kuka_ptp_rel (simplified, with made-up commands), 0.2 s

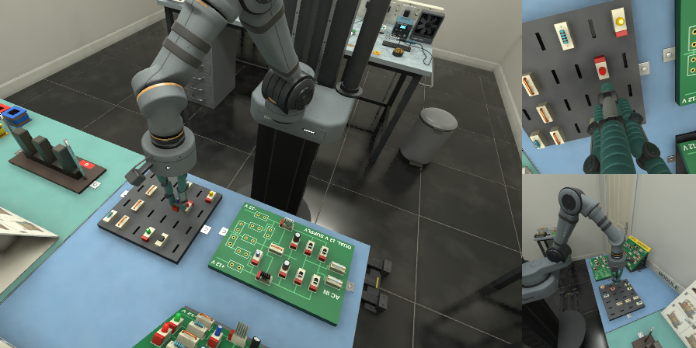R joints -13 39 24 115 -12 47 111, 507 -109 887, 0 0 -100, -50 87 0, 19. Torso joints 709. Base. Camera 843 193 1466, -65 -20 -73, -39 92 9

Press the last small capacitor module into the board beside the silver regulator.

PTP_REL {A1 -6.47, A2 1.00, A3 -3.40, A4 6.27, A5 0.99, A6 -3.41, A7 6.41}
GRIP(0.2)
